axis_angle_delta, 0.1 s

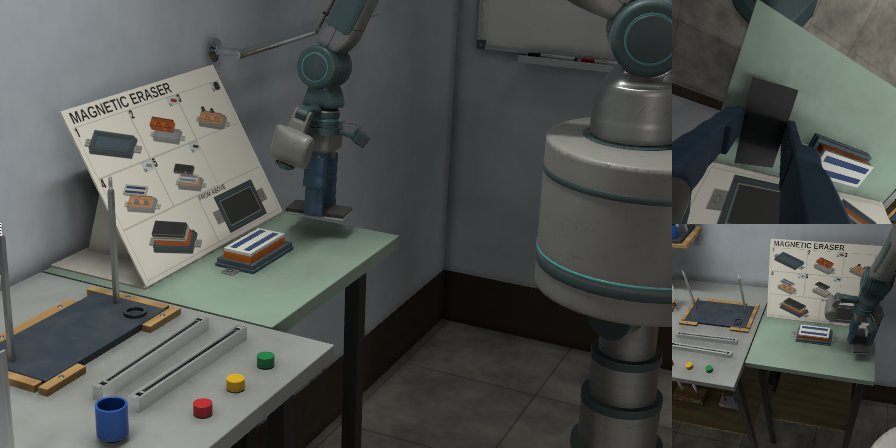R 415 377 53, -6 13 -99, -50 85 14, 49. Camera -1016 1556 691, 71 -61 -34, -65 -76 2

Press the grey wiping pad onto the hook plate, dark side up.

position: -0.7 2.6 1.5; rotation: 0.00 0.00 1.00 15.0; gripper: 4.1
